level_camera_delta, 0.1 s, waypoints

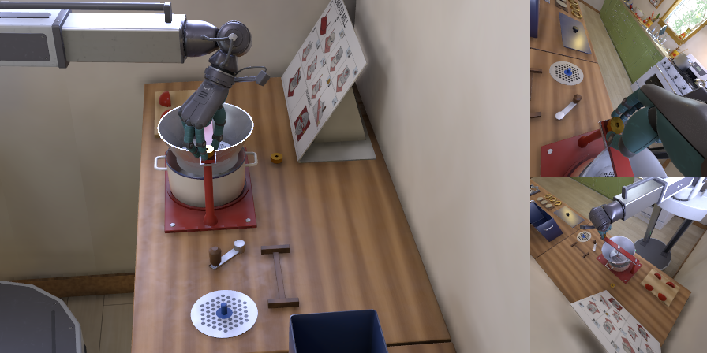R -121 943 1423, 1 100 0, -65 1 -76, 24, tips 16 28 122, 24 65 123, 6 68 123, -8 28 65, -17 30 56. Base. Camera 1142, 0 58 81, 100 0 0

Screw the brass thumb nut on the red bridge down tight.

R500502502500468501506t500495500i500504500m500504500r500501500l500500500 B500501500
